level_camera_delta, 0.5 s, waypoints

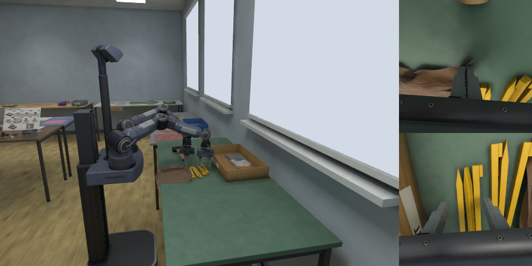R 41 635 1570, 0 100 0, -96 0 -28, 57. L -98 667 1676, -3 94 -35, 97 10 20, 2. Base. Camera 688, 0 25 97, 100 0 0

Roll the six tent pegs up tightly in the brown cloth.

R485511532500500500500 L500500500500500500498 B500500500
